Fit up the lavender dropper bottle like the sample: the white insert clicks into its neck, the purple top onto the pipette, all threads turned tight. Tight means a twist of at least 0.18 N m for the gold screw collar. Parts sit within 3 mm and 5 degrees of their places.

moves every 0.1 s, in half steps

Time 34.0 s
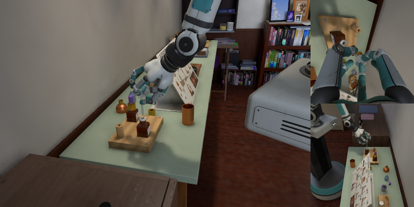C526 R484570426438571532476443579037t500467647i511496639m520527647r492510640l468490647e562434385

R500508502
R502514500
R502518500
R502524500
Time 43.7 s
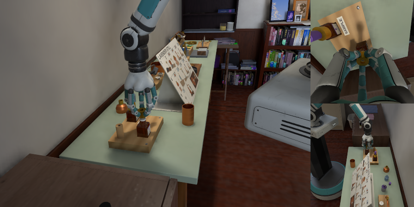C526 R483588427501600500503500400027t500480647i521493646m513518647r487518647l481494647e543450395

R502516500
R502514500t500510495m491487492r507488493l513506492
R504514498i489505494r506489494l513506493
R504516498t500511494i487505493m490486491r506488493l514507492
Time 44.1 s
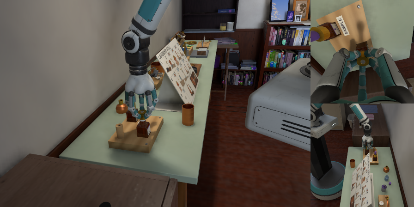C526 R483590427499600500504500400026t500480647i521493646m514518647r489517645l482494646e543451396

R506516496500506498500t500512494i485506492m488485491r506487494l515507492
R506516496500542498500t500513493i484507491m488485491
R504514496500582498500i484506491r509487493l517506491
R504514498500604498500
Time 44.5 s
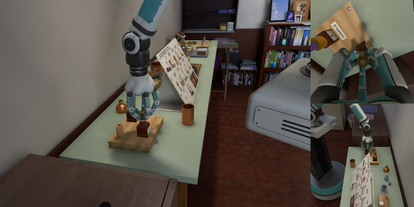C526 R484591426500600500474500403026t500480647i521492646m514518647r488517646l482494646e542451396

R502508500502608498500
R504498500502606500500t500512494m488484490r509485491
R504498500502604500500
R504498500500576500500
